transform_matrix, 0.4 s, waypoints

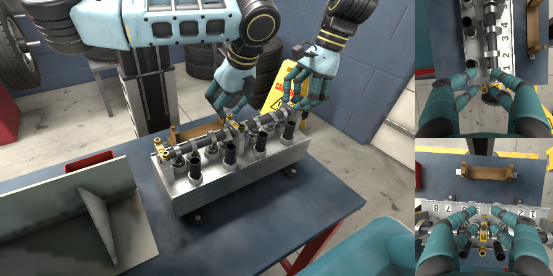R 407 58 198, -29 -2 -96, -7 100 0, 22, tips 19 -19 131, 19 19 131, -19 19 131, -19 -19 131. L 475 226 198, -2 -29 -96, -100 9 0, 22, tips 19 19 131, 19 -19 131, -19 -19 131, -19 18 131. Base. Camera 796 -202 509, -66 35 -66, 48 88 0
right matrix: -0.954 -0.069 -0.291 0.407 -0.066 0.998 -0.023 0.058 0.292 -0.003 -0.956 0.198; gripper: 0.022; thumb: 0.019 -0.019 0.131; index: 0.019 0.019 0.131; middle: -0.019 0.019 0.131; ring: -0.019 -0.019 0.131
left matrix: -0.084 -0.996 -0.025 0.475 -0.952 0.088 -0.293 0.226 0.294 -0.001 -0.956 0.198; gripper: 0.022; thumb: 0.019 0.019 0.131; index: 0.019 -0.019 0.131; middle: -0.019 -0.019 0.131; ring: -0.019 0.018 0.131
base: 0.000 0.000 0.000

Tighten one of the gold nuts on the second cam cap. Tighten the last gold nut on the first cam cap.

right matrix: -0.562 -0.809 -0.171 0.414 -0.774 0.587 -0.237 0.047 0.293 0.000 -0.956 0.203; gripper: 0.021; thumb: 0.019 -0.018 0.131; index: 0.019 0.019 0.130
left matrix: 0.679 -0.705 0.205 0.488 -0.675 -0.709 -0.204 0.231 0.289 0.001 -0.957 0.203; gripper: 0.021; ring: -0.019 0.019 0.131
